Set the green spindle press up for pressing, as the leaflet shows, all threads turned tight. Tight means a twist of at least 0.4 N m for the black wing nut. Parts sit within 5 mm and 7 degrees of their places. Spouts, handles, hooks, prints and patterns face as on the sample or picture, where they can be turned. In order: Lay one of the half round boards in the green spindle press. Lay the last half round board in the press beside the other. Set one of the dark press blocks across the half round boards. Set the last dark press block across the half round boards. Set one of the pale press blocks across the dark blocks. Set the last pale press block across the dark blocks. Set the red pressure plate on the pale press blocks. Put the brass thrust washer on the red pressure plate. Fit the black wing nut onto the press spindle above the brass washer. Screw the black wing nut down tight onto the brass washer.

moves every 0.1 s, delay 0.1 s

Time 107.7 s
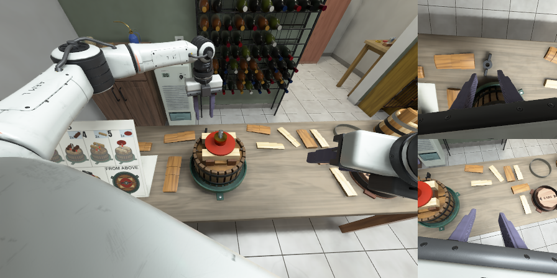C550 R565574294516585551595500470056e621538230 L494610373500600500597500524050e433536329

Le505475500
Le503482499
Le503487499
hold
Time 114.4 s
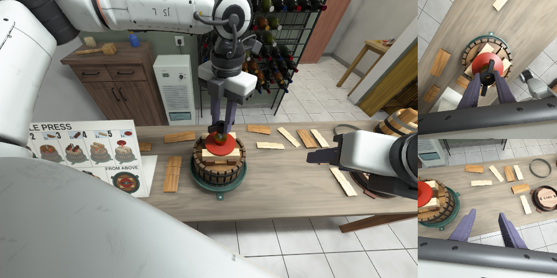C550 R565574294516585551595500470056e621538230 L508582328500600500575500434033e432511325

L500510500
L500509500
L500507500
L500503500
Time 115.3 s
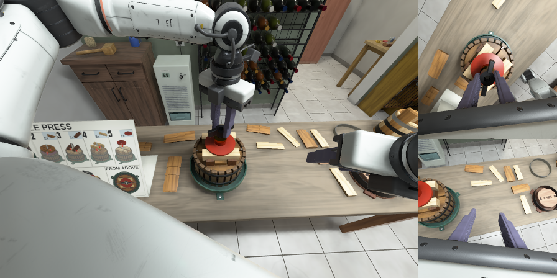C550 R565574294516585551595500470056e621538231 L508586328500600500573500431033e433512326

L500501500500547500500
L500501500500553500500e500504501
L500501500500555500500
L500501500500555500500
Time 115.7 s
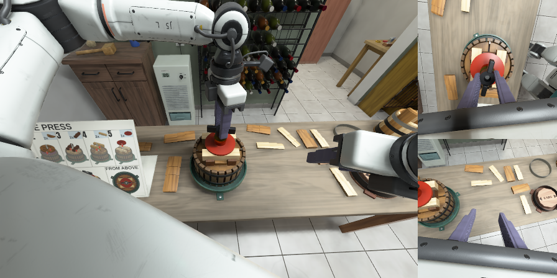C550 R565574294516585551595500470056e621538230 L508586328500600500517500401033e433514326

L500501500500555500500
L500501500500555500500
L500500500500551500500
L500499500500531500500e500500500
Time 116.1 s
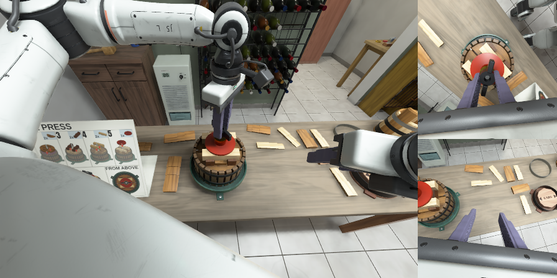C550 R565574294516585551595500470056e621538231 L508586328500600500438500421033e432518327

L500497500500511500500
hold
hold
L500497500500500500540
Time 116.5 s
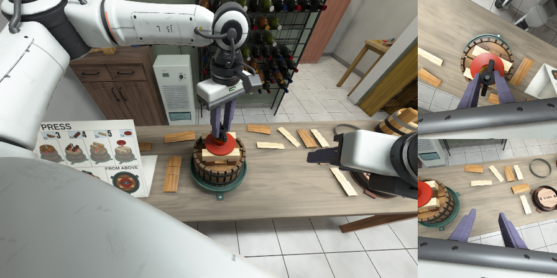C550 R565574294516585551595500470056e621538230 L508586328500600500419500442033e432518327

L500497500500500500540
L500497500500500500540
L500497500500500500540
L499500500500500500540
L500501500500500500539
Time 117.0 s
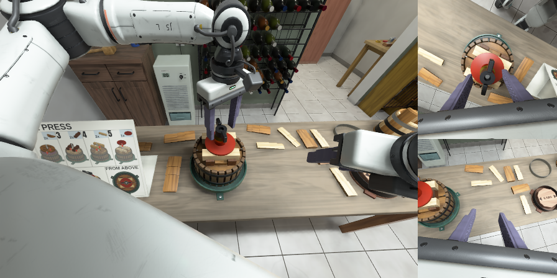C550 R565574294516585551595500470056e621538231 L508585328500600500419500442073e432518327

L500501500
hold
hold
hold
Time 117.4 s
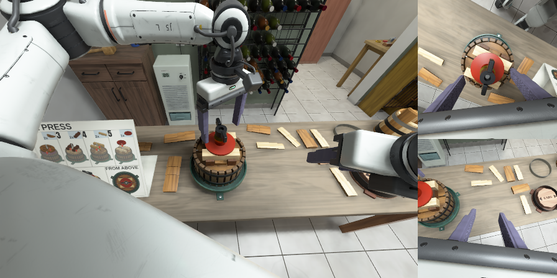C550 R565574294516585551595500470056e621538231 L508585328500600500419500442112e432518327

L501500502
L506499511
L512498521
L511498531500505500500
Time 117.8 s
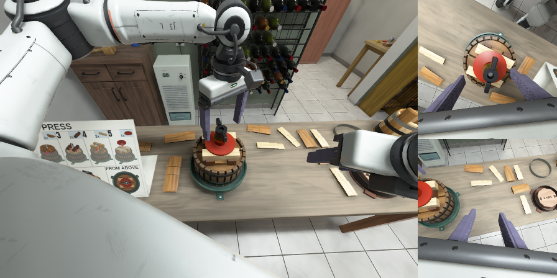C550 R565574294516585551595500470056e621538231 L510585332500600500419500442112e434518327

L509499536500510500500
L522500529500511500500
L538500516501511500500
L543500493501512500500
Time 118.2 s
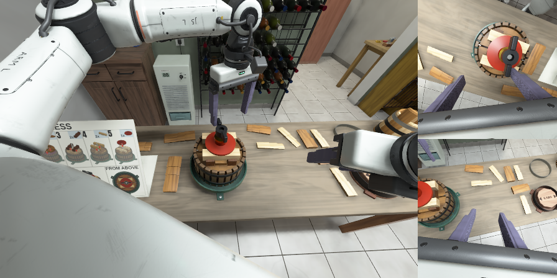C550 R565574294516585551595500470056e621538230 L518585344500600499412499453112e443520328

L538501473501512500500
L525501459501512499500
L510500453501511499500
L489500457500511499500e485493501
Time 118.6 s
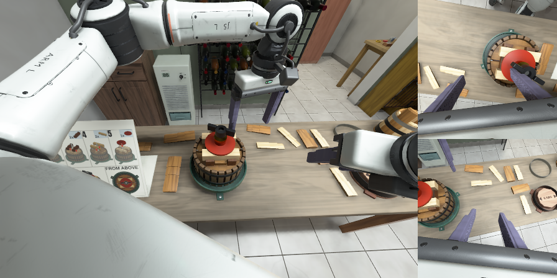C550 R565574294516585551595500470056e621538230 L531585332500600500404500471112e456520326

L470500468499511500500
L460501488499511500500
L461501508499511500500
L474501525499511501500
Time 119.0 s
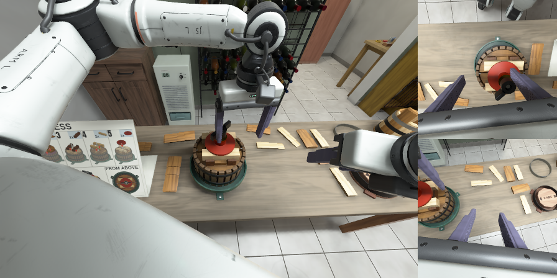C550 R565574294515585551595501470056e621538231 L518585322501600501401501488112e445518327

L491501534499511501500
L512501533500512501500
L528501525501512500500
L539501505501512500500
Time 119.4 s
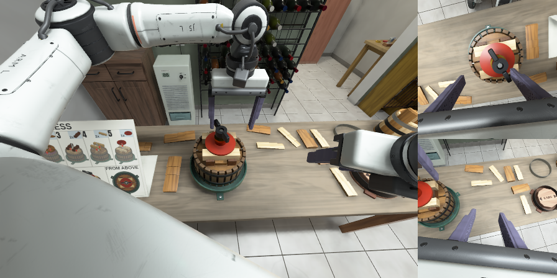C550 R565574294516585551595500470056e621538230 L518586335500600500400500505112e441521328

L540500485500512500500
L527500466500512500500
L508501455501511500500e506494498
L490500453501511499500e491492500
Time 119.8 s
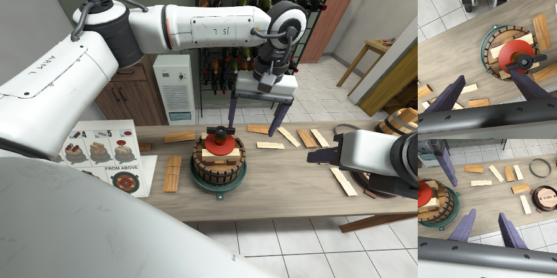C550 R565574294516585551595500470056e620538231 L531586327499600500403499524112e456521327

L477500458500511499500
L464501477499511500500
L458501495499510500500
L471500502499506500500
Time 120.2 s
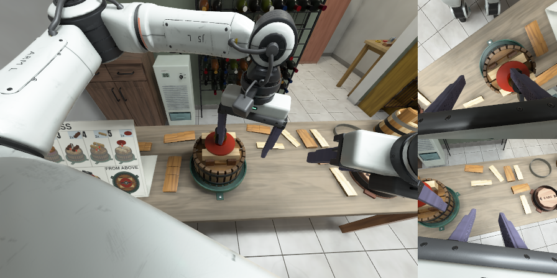C550 R565574294515585551595501470056e621538231 L519586313501600501408500540112e447519328

L489500501499502501500
hold
hold
hold
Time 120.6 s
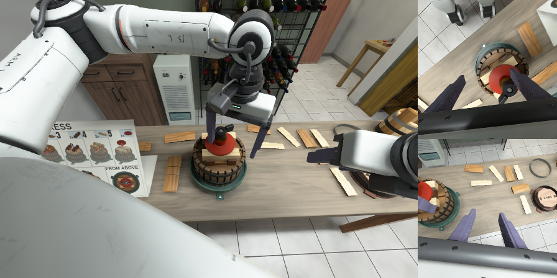C550 R565574294516585551595500470056e621538231 L514586313500600500410500544112e440520328

hold
L493500517500505500500
L490501533500510500500
L501501538500512500500
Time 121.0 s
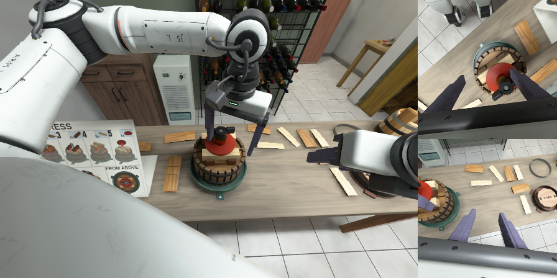C550 R565574294516585551595500470056e621538231 L512586318500600500412500548112e439521328

L516501531500512500500
L531500515501512500500
L538501498501512500500
L532501477501512500500
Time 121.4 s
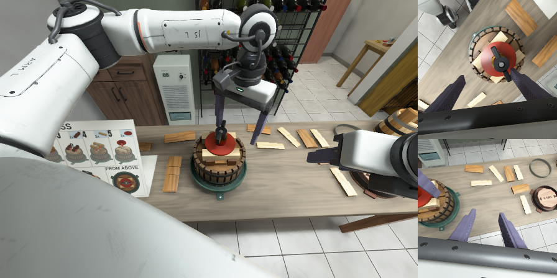C550 R565574294516585551595500470056e621538230 L521587328500600500422500563112e444523328

L519500461501512500500e519495497
L497500456500512499500e500494499
L476500460500511499500
L461501472499511500500
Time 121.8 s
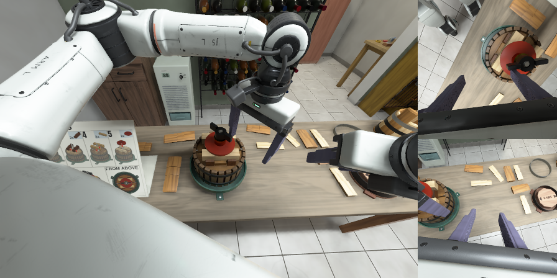C550 R565575294516585551595500470056e620538231 L525587312500600501435499576112e452521327

L454501486499511500500
L458501508499511500500
L467501527499511501500
L488501537500511501500
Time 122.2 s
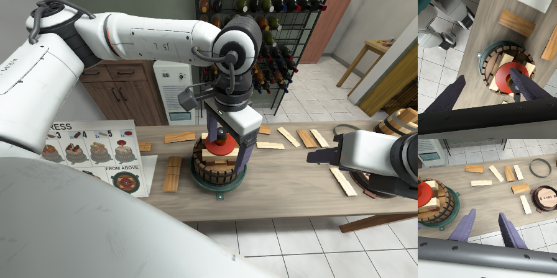C550 R565574294516585551595500470056e621538231 L507587310501600500450501586112e436523328

L509501536500511501500
L525501526500512501500
L534501511501512500500e533495501
Re500496500 L531500489501511500500e532495500
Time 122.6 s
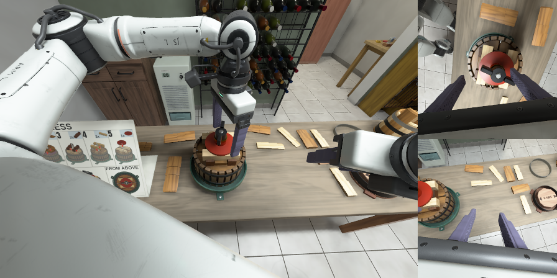C550 R565574294516585551595500470056e621538230 L512588323500600499466501594112e436525329

L523500474501511500500e527497499
L513500479
L504500494500502499500
L495500515
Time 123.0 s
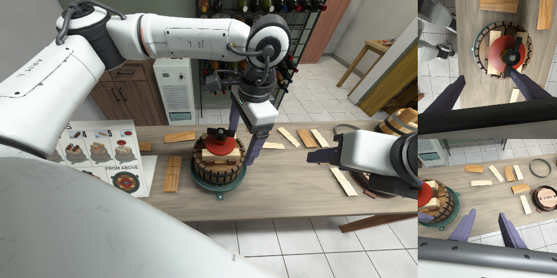C550 R565574294516585551595500470056e621537230 L521588316499600500478499597112e447523328

L486500530
L472502530
L463503523
L473502512
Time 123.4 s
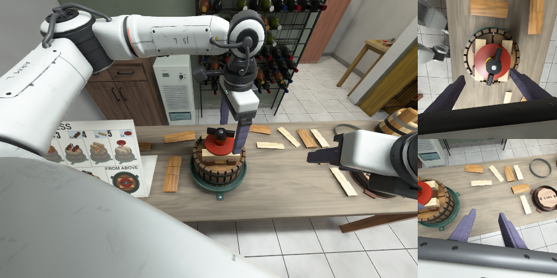C550 R565574294516585551595500470056e621537230 L512588326500600500477500597112e439525329

hold
hold
hold
hold
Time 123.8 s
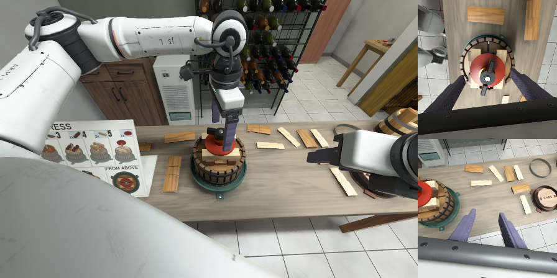C550 R565574294516585551595500470056e621537230 L508589328500600500478500597112e432526328

L500501500500497500500
L500501500500479500500
L500500500500459500500
L500499500500450500500e500493499
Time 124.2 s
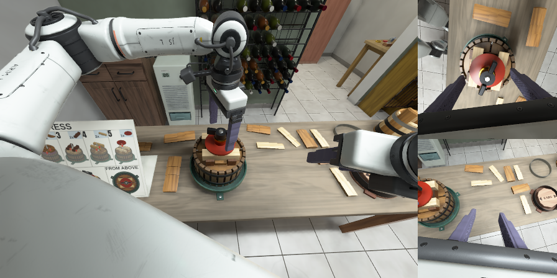C550 R565574294516585551595500470056e621537230 L508589328500600500457500590112e432526328

L500500500500449500500
L500500500500449500500
L500500500500449500500
L500500500500449500500
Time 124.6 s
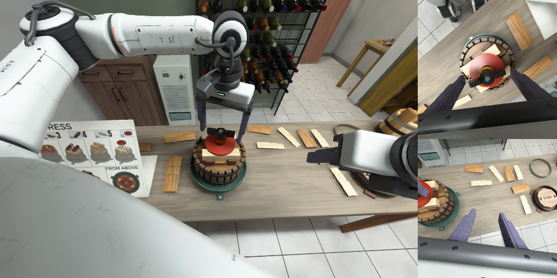C550 R565574294516585551595500470056e621537230 L508589328500600500406500534112e433524328

L500500500500449500500e499495499
L500500500500449499500
L500500500500449499500
L500500500500449500500
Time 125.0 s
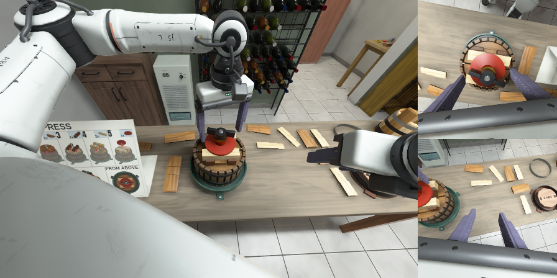C550 R565574294516585551595500470056e621537230 L508589328500600500409500458112e432522328

L500500500500453500500e501493499
L500501500500471500500
L500501500500490500500
hold
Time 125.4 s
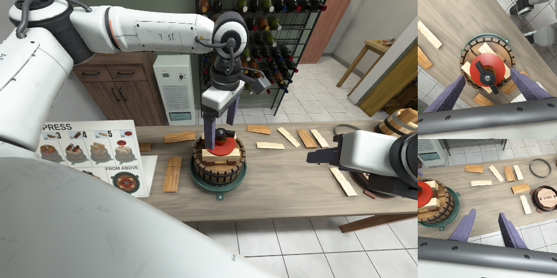C550 R565575294516585551595500470056e621537230 L508589328500600500445500417112e433520328

L500500500
L500500500500501500460
L500500500500500500460
L500500500500500500460
hold
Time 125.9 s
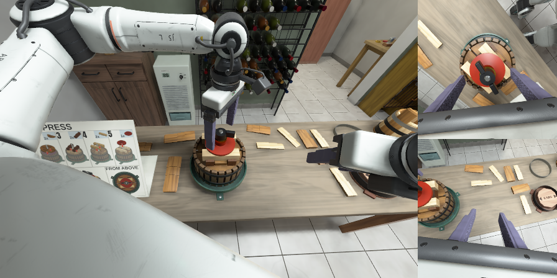C550 R565575294516585551595500470056e621537230 L508589328500600500445500417112e433520328

L500500500500500500460
L500500500500500500460
L500500500500500500460
L500500500500500500460
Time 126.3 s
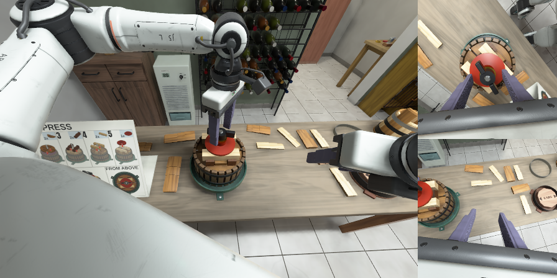C550 R565575294516585551595500470056e621537230 L508589328500600500445500417072e433520328

L500500500500500500460
L500500500500500500460
L500500500500500500467
hold
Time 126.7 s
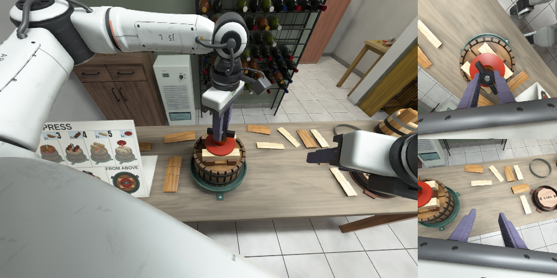C550 R565575294516585551595500470056e621537230 L508589328500600500445500417033e433520328

L500500500500504500500
L500500500500522500500
L500500500500542500500
L500500500500551500500
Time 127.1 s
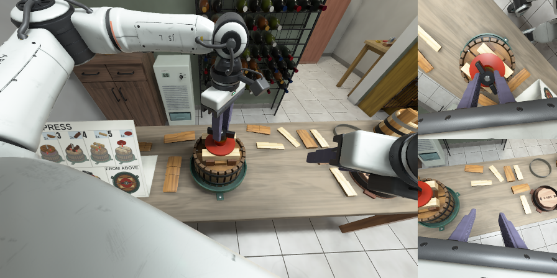C550 R565575294516585551595500470056e621537230 L508589328500600500433500425033e433521328

L500500500500552500500
L500500500500552500500e500501500
L500500500500551500500
L500500500500540500500
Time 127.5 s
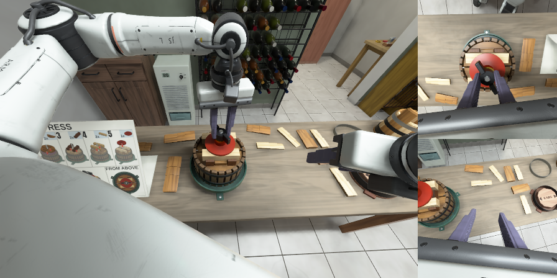C550 R565575294516585551595500470056e621537230 L508589328500600500400500494033e432523328

L500500500500527500500
L500500500500514500500
hold
L500500500500501500500
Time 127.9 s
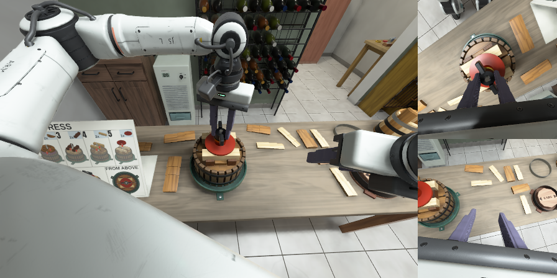C550 R565574294516585551595500470056e621537230 L508589328500600500407500537033e432524328

hold
hold
L500500500500513500500
L500500500500525500500
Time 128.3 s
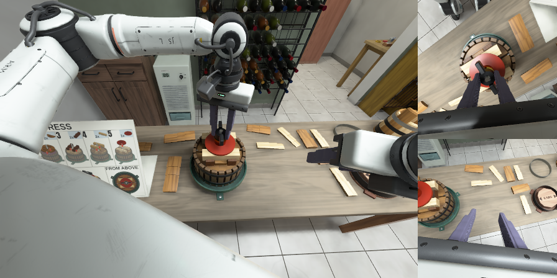C550 R565574294516585551595500470056e621537230 L508589328500600500408500540033e432524328

L500500500500519500500
hold
hold
L500500500500514500500
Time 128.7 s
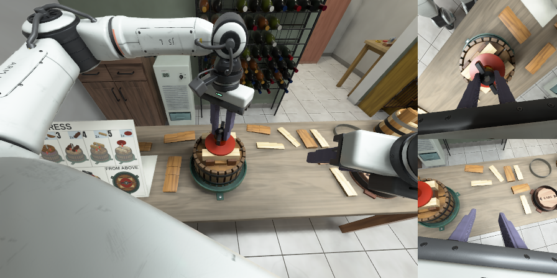C550 R565574294516585551595500470056e621537230 L508589328500600500420500559033e432525328

L500500500500525500500
L499500500500518500500
hold
hold
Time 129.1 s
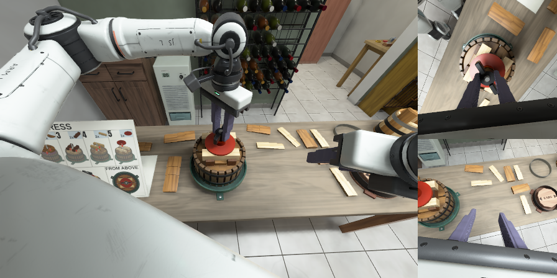C550 R565574294516585551595500470056e621537230 L508589328500600500436500577033e432525328

hold
L500499500500513500500
L500499500500523501500
L499499500500517501500
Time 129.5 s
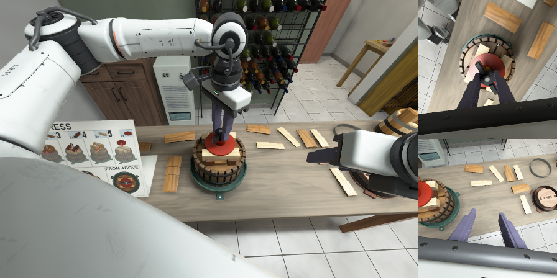C550 R565574294516585551595500470056e621537230 L508589328500600500447500585033e432526328

hold
hold
hold
L499499500500513501500e502497500
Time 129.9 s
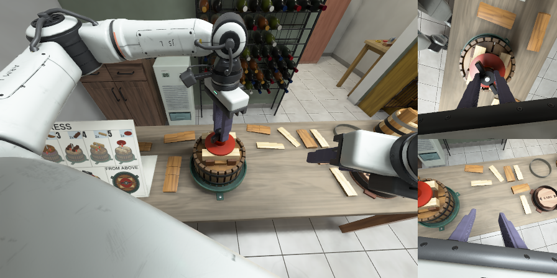C550 R565574294516585551595500470056e621537230 L508590328500600500455500590033e432526328

L499499500500524501500
L499499500500517501500
hold
L499499500500503501500
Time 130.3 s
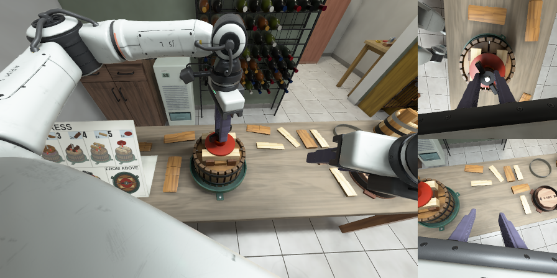C550 R565575294516585551595500470056e621537230 L508590328500600500475500597033e432526328

hold
hold
L499499500500502501515
hold
hold
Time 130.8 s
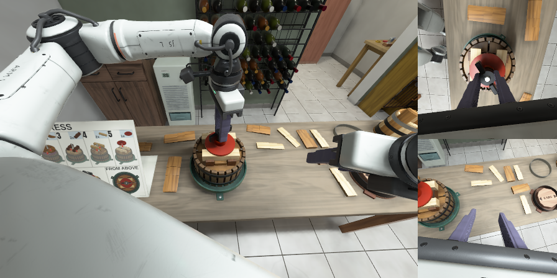C550 R565575294516585551595500470056e621537230 L508590328500600500476500597033e432526328

hold
hold
hold
L501499500500500500500
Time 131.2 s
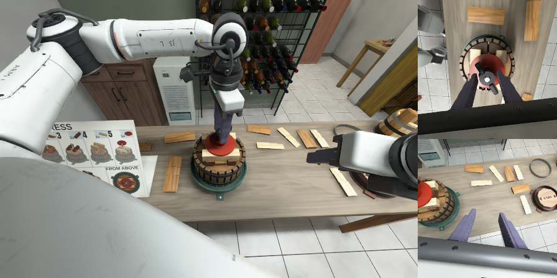C550 R565575294516585551595500470056e621537230 L507590328500600500477500597048e433526328

L500492500
L499483500500500500540
L497474499500500499540
L492469497501500498540
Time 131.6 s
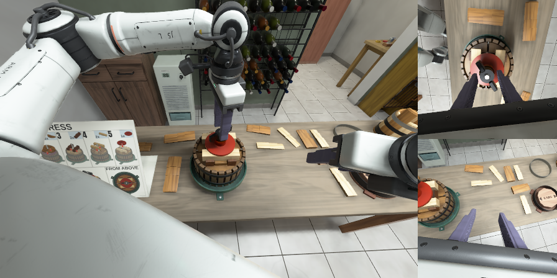C550 R565575294516585551595500470056e621537230 L507585328500600500477500597048e433525328

L477474492502500494540
L463482487503500490540
L456487486504500489540e434503478
L456488485503500489540
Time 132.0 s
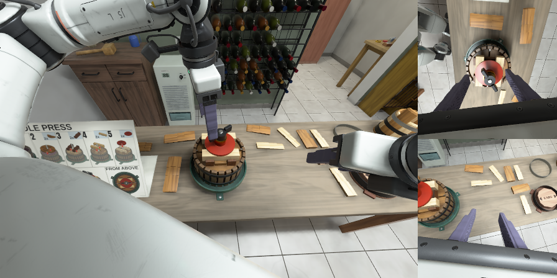C550 R565575294515585551595500470056e621537230 L495574325511599504477498597099e418522325

L459488485503500490500
L462489487503500491500
L470492490502500493500
L481494493500500495500
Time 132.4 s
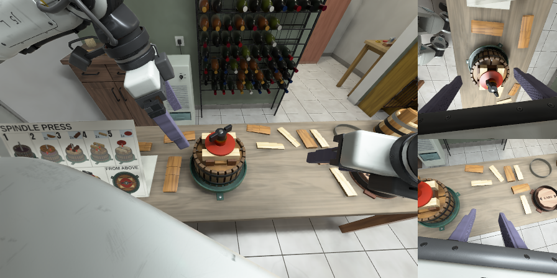C550 R565574294515585551595501470056e621537230 L478569319527596510477497597128e391526310

L491497497
hold
L500500500500500501500
hold
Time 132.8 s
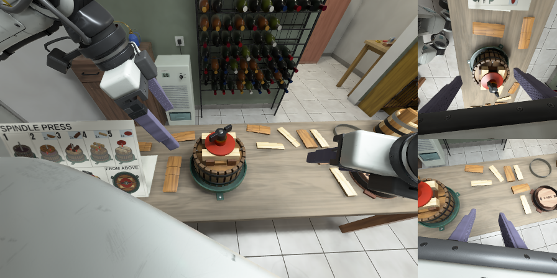C550 R565575294516585551595500470056e621537230 L474568317530595509477498597128e384528304

hold
hold
hold
hold
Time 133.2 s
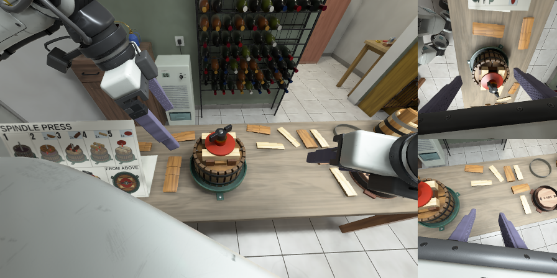C550 R565574294516585551595500470056e621537230 L474568317529595510477497597128e384528304

hold
hold
hold
hold
